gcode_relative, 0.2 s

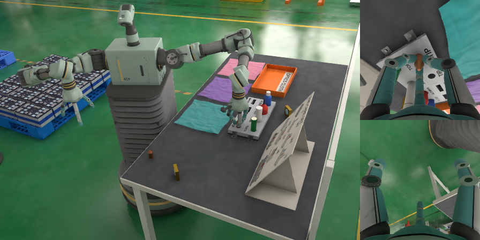R 407 -196 166, 0 0 -100, 0 100 0, 142, tips 0 -82 147, 71 41 147, -71 41 147. L 286 557 53, -1 0 -100, -31 -95 0, 16, tips 0 13 146, 14 -9 146, -15 -10 147. Base. Camera 1561 570 990, -79 -19 -58, -17 98 -9

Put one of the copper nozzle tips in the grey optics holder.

T2 G91 G1 X0.1 Y-0.6 Z-4.5 A0.0 B0.0 C0.0 S1.0
